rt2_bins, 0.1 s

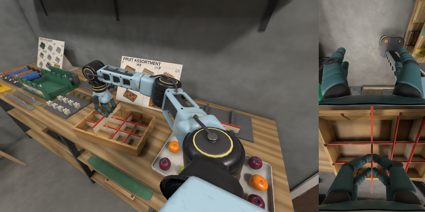R 558 -409 118, 0 0 -100, -99 -14 0, 0, tips 18 -6 130, 19 6 131, -19 6 131, -19 -7 130. L 321 384 297, 0 0 -100, 0 -100 0, 112, tips 19 66 131, 19 -66 131, -19 -66 131, -19 66 131. Base. Head -62 38. Camera 93 -77 557, 37 -70 -61, -89 -46 0

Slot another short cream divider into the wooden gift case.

0 127 127 124 127 130 128 255 128 127 129 128 128 128 128 128 128 128 128 128 128 128 128 128 128 128 0 128 128 128 128 128 128 128 128 128 128 128 128 128 128 128 128 128
